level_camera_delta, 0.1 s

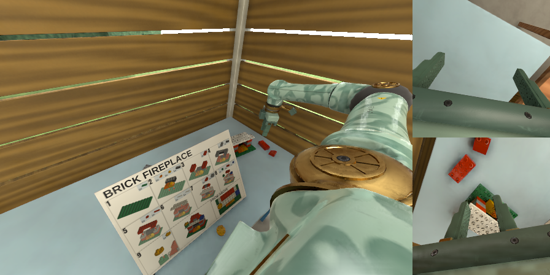R 296 427 560, 0 100 1, -16 1 -99, 37. L -382 299 -132, 0 100 0, -66 0 -75, 110. Base. Head -48 40. Camera 1308, 0 64 77, 100 0 0

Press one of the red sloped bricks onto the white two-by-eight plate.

R546519482500527501510 L500500500 B500500500
